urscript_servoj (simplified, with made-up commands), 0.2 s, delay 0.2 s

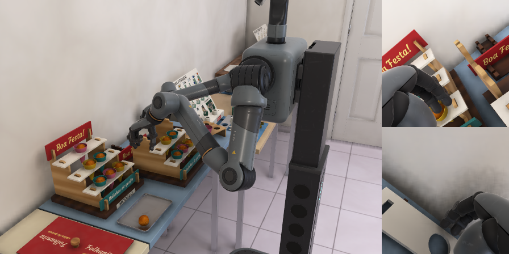R joints 41 34 -52 65 31 -45 43, 710 -209 39, -1 0 -100, 100 3 -1, 64, tips 17 7 124, 27 87 125, 6 87 125, -13 40 67. L joints -9 26 -13 138 8 -86 27, 455 244 189, 1 0 -100, -100 -4 -1, 46, tips 17 -16 124, 26 -78 125, 6 -78 125, -13 -40 67. Torso joints 741. Base. Camera -256 1287 837, 40 -81 -42, -90 -44 -1
right: servoj([0.7208, 0.5857, -0.9142, 1.1279, 0.5389, -0.7888, 0.7486])
right: rq_move(86)
right: set_thumb([0.017, 0.007, 0.124])
right: set_index([0.027, 0.087, 0.125])
right: set_middle([0.006, 0.087, 0.125])
right: set_ring([-0.013, 0.040, 0.067])
left: servoj([-0.1552, 0.4522, -0.2308, 2.4032, 0.1409, -1.5085, 0.4755])
left: rq_move(133)
left: set_thumb([0.017, -0.016, 0.124])
left: set_index([0.026, -0.078, 0.125])
left: set_middle([0.006, -0.078, 0.125])
left: set_ring([-0.013, -0.040, 0.067])
set_torso([0.741])
set_base([0.000, 0.000, 0.0000])

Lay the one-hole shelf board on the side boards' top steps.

right: servoj([0.7408, 0.5406, -0.9274, 1.0335, 0.5426, -0.7403, 0.7313])
left: servoj([-0.3593, 0.4927, -0.0057, 2.3617, 0.3206, -1.2958, 0.3016])
left: rq_move(132)
left: set_thumb([0.017, -0.015, 0.124])
left: set_index([0.027, -0.078, 0.125])
set_base([0.000, 0.000, -0.0002])
